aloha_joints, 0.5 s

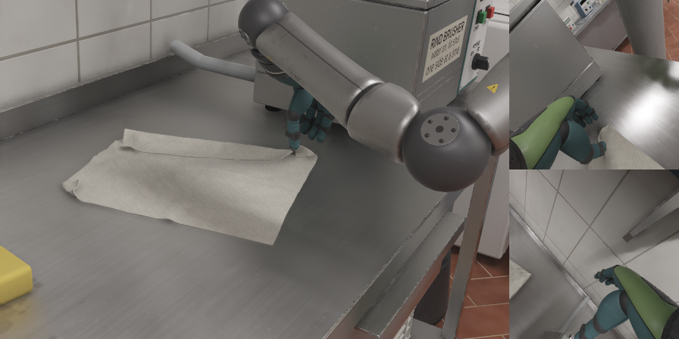R joints 98 16 -68 73 -120 93 -130, 663 -40 1239, 0 0 -100, 100 2 0, 96, tips 15 -12 123, 21 106 124, 4 106 125, -13 107 122, -28 104 102. L joints 42 30 -42 91 85 -95 -74, 474 118 895, 1 -1 -100, 46 89 -1, 42, tips 15 -18 124, 21 -75 125, 4 -75 125, -13 -74 121, -28 -77 109. Camera 288 1147 1313, 23 -88 -42, -96 -28 7
[0.731, 0.529, -0.738, 1.582, 1.492, -1.655, -1.289, 0.43, 0.015, -0.018, 0.124, 0.021, -0.075, 0.125, 0.004, -0.075, 0.125, -0.013, -0.074, 0.121, -0.028, -0.077, 0.109, 1.707, 0.277, -1.190, 1.280, -2.096, 1.618, -2.265, 1.00, 0.015, -0.012, 0.123, 0.021, 0.106, 0.124, 0.004, 0.106, 0.125, -0.013, 0.107, 0.122, -0.028, 0.104, 0.102]

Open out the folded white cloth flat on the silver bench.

[0.754, 0.578, -0.647, 1.643, 1.466, -1.590, -1.012, 0.43, 0.015, -0.018, 0.124, 0.021, -0.075, 0.125, 0.004, -0.075, 0.125, -0.013, -0.076, 0.121, -0.027, -0.078, 0.109, 1.707, 0.277, -1.190, 1.280, -2.096, 1.618, -2.266, 1.00, 0.015, -0.012, 0.123, 0.021, 0.106, 0.124, 0.004, 0.106, 0.125, -0.013, 0.107, 0.122, -0.028, 0.104, 0.102]
